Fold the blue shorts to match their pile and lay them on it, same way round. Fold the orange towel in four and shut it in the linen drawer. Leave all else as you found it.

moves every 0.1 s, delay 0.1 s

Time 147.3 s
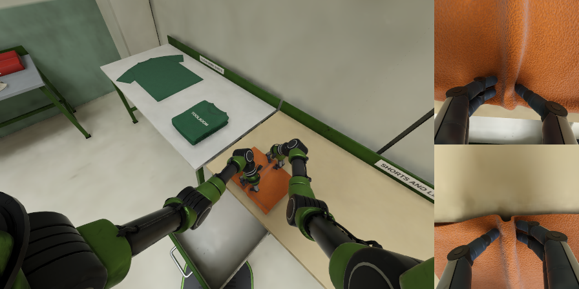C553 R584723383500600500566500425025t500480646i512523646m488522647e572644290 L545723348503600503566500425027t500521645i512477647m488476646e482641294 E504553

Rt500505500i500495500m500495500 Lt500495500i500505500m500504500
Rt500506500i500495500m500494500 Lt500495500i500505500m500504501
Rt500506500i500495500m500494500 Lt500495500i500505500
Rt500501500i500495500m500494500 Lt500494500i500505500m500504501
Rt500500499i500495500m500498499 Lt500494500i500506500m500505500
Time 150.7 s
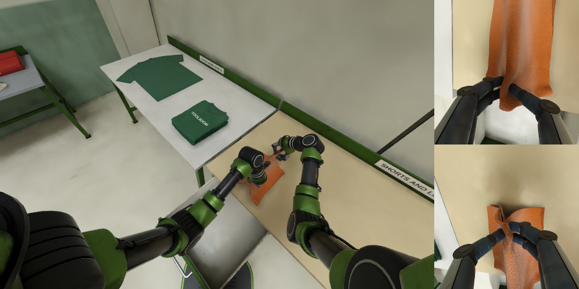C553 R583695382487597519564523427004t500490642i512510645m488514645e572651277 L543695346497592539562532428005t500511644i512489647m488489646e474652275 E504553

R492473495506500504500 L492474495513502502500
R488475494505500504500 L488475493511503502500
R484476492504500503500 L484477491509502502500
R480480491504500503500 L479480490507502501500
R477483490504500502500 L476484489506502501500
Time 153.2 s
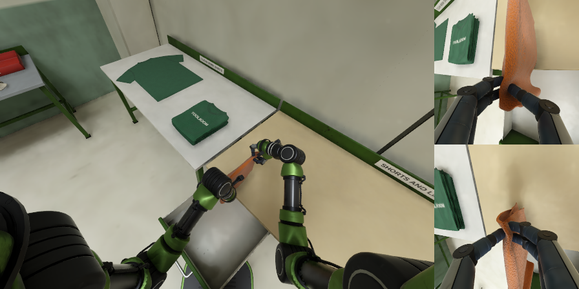C553 R549682369478593530561537430004t500490642i512510645m488513645e560658257 L509682334496578563556554437004t500510643i512489647m488489646e448660249 E504553

hold
hold
hold
hold
hold
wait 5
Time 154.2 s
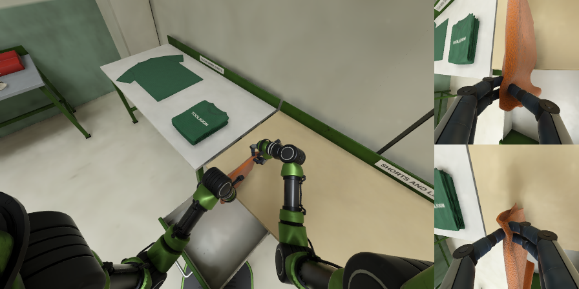C553 R549682369478593530561537430004t500490642i512510645m488513645e560658257 L509682334496578563556554437004t500510643i512489647m488489646e448660249 E504553

hold
hold
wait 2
B499501500
B496507500
B490518500
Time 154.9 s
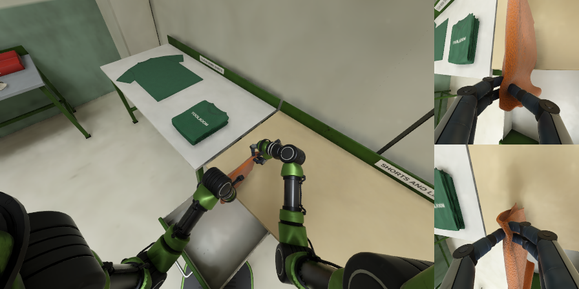C553 R549682369478593530561537430004t500490642i512510645m488513645e559658256 L509682333495578562556554437004t500510643i512489647m488489646e447660249 E504553

L497499497 B483530500
B476540500
B472547501
B470551501
B469552500
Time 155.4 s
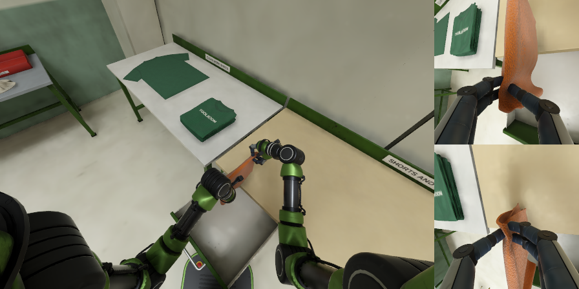C553 R548682369478593531561537430004t500490642i512510645m488513645e557658255 L508682333496578563556554437004t500510643i512489647m488489646e445660247 E504553

B470551500
B473546500
B477539500
B482530500
B489519500
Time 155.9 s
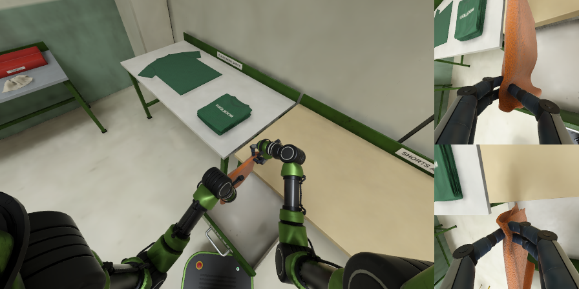C553 R550682370479593531561537430004t500490642i512510645m488513645e560658257 L510682334496578563556554437004t500510643i512489647m488489646e448660249 E504553

B496508500
hold
hold
hold
R498498498500499500500
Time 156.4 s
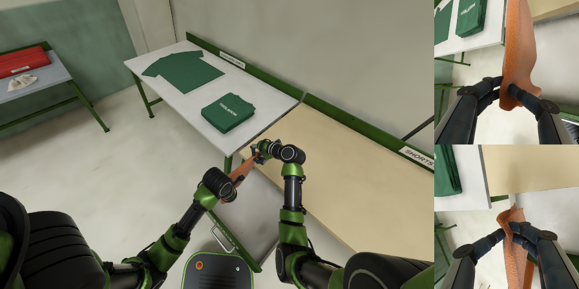C553 R549682369478593530561537430004t500490642i512510645m488513645e559658256 L509682333495578562555554437004t500510643i512489647m488489646e448660249 E504553

hold
hold
R499499500
hold
hold
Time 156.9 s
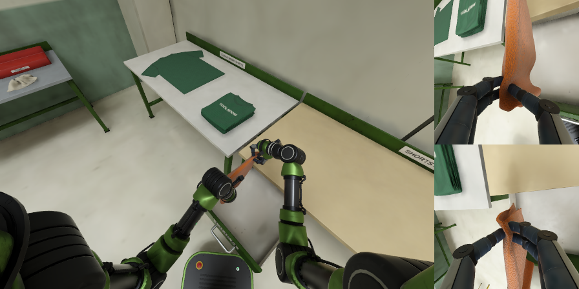C553 R549682369478593530561537430004t500490642i512510645m488513645e561658257 L509682334496578563556554437004t500510643i512489647m488489646e449660249 E504553

hold
hold
hold
L499499499
hold
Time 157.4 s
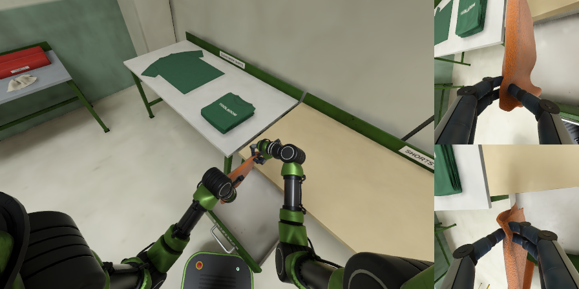C553 R549682369478593530561537430004t500490642i512510645m488513645e560658257 L509682333496578563556554437004t500510643i512489647m488489646e448660249 E504553

hold
hold
hold
hold
hold
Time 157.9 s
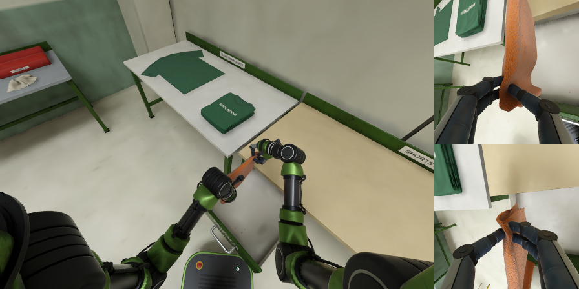C553 R549682369478593530561537430004t500490642i512510645m488513645e560658257 L509682334495578563556554437004t500510643i512489647m488489646e448660249 E504553

hold
R499503499 L499503499
R499507499 L499508499
R499513499 L499513499
R499517499 L499517499
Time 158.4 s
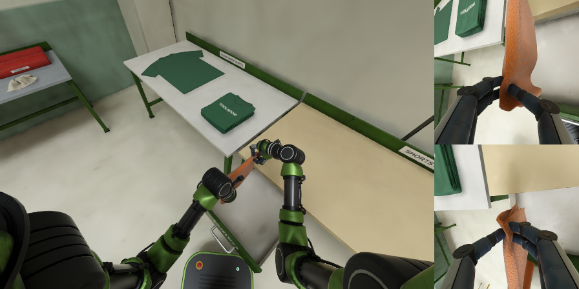C553 R549684369478593530561537430004t500490642i512510645m488513645e560658257 L509684334495578563556554437004t500510643i512489647m488489646e448660249 E504553

R499521499 L498521499499500500500
R498524500501500501500 L498524499
R498526500 L498526499
R499526499 L498526499
R499526499 L499526499499500500500
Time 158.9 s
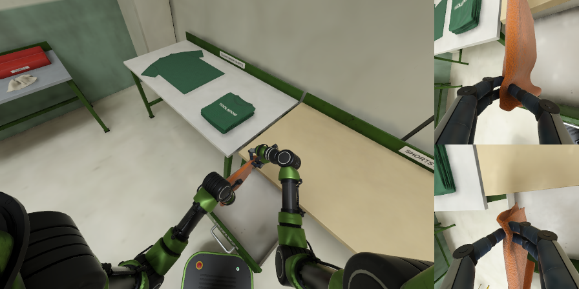C553 R548694370477592530561538430004t500490642i512510645m488513645e560659255 L509694334495579562556553436004t500510643i512489647m488489646e446660247 E504553

R499526499 L499526499
R499527499501500501500 L499527499
R500527499 L499527499499500499500
R500526499 L499526499
R500526499501501501500 L500525499499500500500
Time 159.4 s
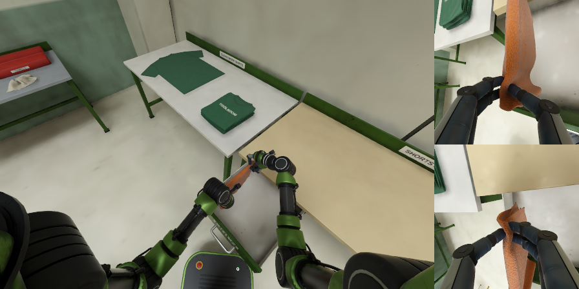C553 R548706369476592531561539431004t500490642i512510645m488513645e560659254 L508706334495579561556552436004t500510643i512489647m488489646e445660246 E504553

R500526498502501501500 L500526498499499501500
R500526498503500501500 L500526498498499501500
R501526498503500501500 L500526498
R501526498 L500526498498500500500
R501526497503501500500 L501526497498499500500
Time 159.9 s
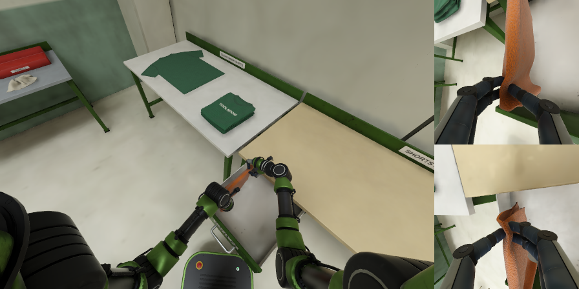C553 R548717369475591534560542431004t500490642i512510645m488513645e560659254 L508717334494581559556551435004t500510643i512489647m488489646e446660247 E504553

R502525496504501499500 L503525496498499500500
R506523492504502499500 L506523492498499500500
R509521488504502498500 L509520489497499500500
R512518485504502498500 L511518486497499500500
R513517484504502497500 L513517484497499500500
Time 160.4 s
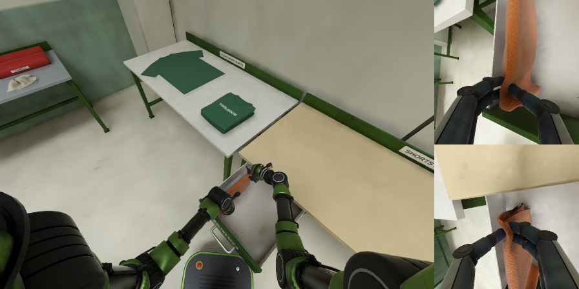C553 R551728367477589539559544432004t500490642i512510645m488513645e560659251 L511728331492583556557549435004t500510643i512489647m488489646e448660248 E504553

R513517483504502497500 L513517483497499501500
R513516484505503497500 L514516483497499501500
R513516483505503498500 L513516484496499500500
R514515483505503498500 L514515483496499500500
R513514483504502498500 L513513484496499500500
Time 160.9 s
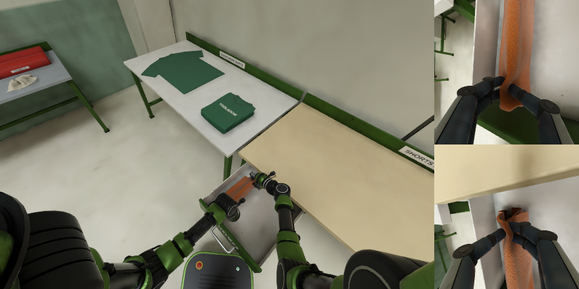C553 R556735360482587545558547433004t500490642i512510645m488513645e559660245 L517736324490585551558547433004t500510643i512489647m488489646e450660251 E504553

R512512484503502497500 L512511485497499500500
R510509487503501498500 L510509487498499500500
R508506490502501498500 L507506490498499500500
R504503494 L504503494
hold
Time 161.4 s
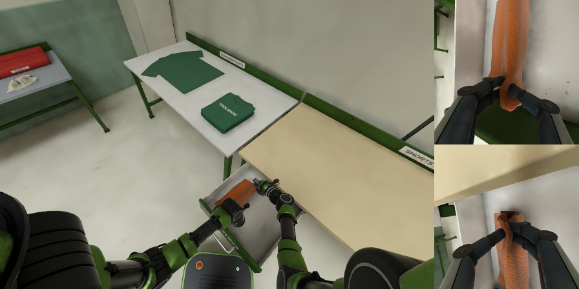C553 R561740354486586549558548434004t500490642i512510645m488513645e558660242 L521740319489587548559545433004t500510643i512489647m488489646e452660252 E504553

hold
hold
R498496501 L498496500
R497492503 L497493502
R495487505 L495488505
R493484507499500499500 L493484507499500499500
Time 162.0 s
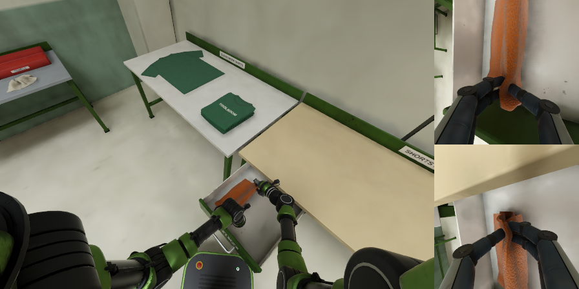C553 R561739355486586549558547433004t500490642i512510645m488513645e558660241 L521739319489587548559544432004t500510643i512489647m488489646e452660252 E504553

R491480509 L491480508
R490478510499500499500 L490478509498500498500
R491478510499500499500 L490478509
R492480509499500499500 L491480509
R493483507 L493484507
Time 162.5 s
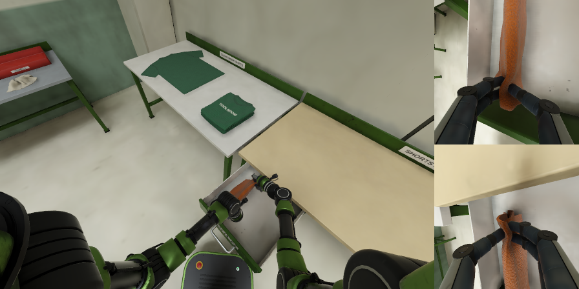C553 R557731359487587548558545433004t500490642i512510645m488513645e558660241 L518731323491588546560542431004t500510643i512489647m488489646e450660251 E504553

R494487505500500499500 L494487505499500500500
R497492502 L496492502
hold
R499498500500500500500
hold
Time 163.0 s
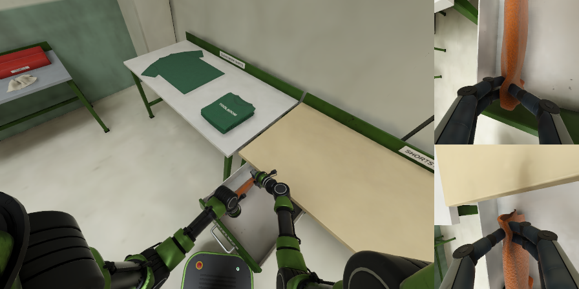C553 R556727361488587547559544432004t500490642i512510645m488513645e558660241 L516727325491589545559541431004t500510643i512489647m488489646e450660251 E504553

hold
hold
hold
hold
hold
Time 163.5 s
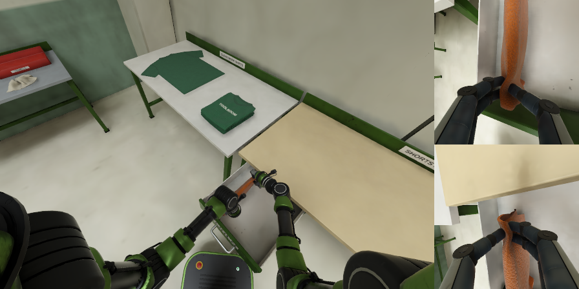C553 R556727361488587547559544432004t500490642i512510645m488513645e558660241 L516727325491589545559541431004t500510643i512489647m488489646e450660251 E504553

hold
hold
hold
hold
hold
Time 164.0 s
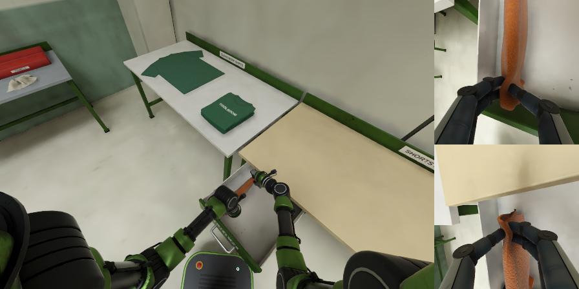C553 R556727361488587547559544432004t500490642i512510645m488513645e558660241 L516727325491589545559541431004t500510643i512489647m488489646e450660251 E504553

hold
hold
hold
hold
R500499499
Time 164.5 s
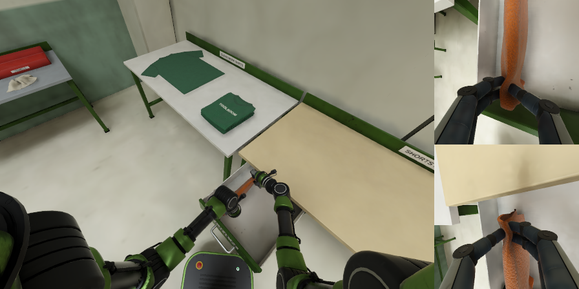C553 R556727361488587547559544432004t500490642i512510645m488513645e558660241 L516727325491589545559541431004t500510643i512489647m488489646e450660251 E504553

R502499497 L501499496
R504499494 L504499494
R508500490 L507500490
R510501487501500500500 L510501487
R513501485 L513501484
R514501483 L514502482500499500500
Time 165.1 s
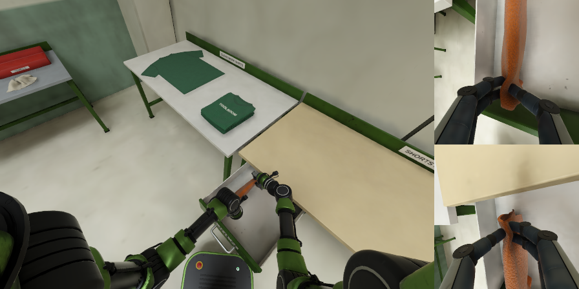C553 R558727357488587547559545432004t500490642i512510645m488513645e557660238 L519727322491589545559541431004t500510643i512489647m488489646e450660251 E504553

R515502482501501499500 L515502482
R515504482 L515504482499499500500
R514506483 L514506483
R514509484501500499500 L513509483498500500500
R513512485501500499500 L513512484498500500500
